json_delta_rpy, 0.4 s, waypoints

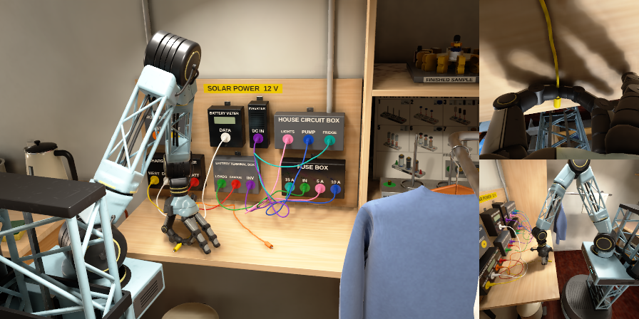R 483 -10 7, -15 -5 -99, -11 -99 7, 0, tips 0 -13 157, 30 116 164, 0 6 159, -30 116 164. Base. Camera -755 -720 836, 87 34 -35, 35 -94 -5

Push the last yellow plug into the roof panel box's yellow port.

{"arm": {"position": {"x": 3.3, "y": -0.6, "z": 34.9}, "rotation": {"roll": -0.1, "pitch": 0.0, "yaw": 0.0}, "thumb": {"thumb_x": 0.0, "thumb_y": 7.8, "thumb_z": -3.1}, "index": {"index_x": 0.0, "index_y": -11.9, "index_z": 8.0}, "middle": {"middle_x": 0.0, "middle_y": -12.7, "middle_z": -6.2}, "ring": {"ring_x": 0.0, "ring_y": -12.6, "ring_z": 8.5}}}
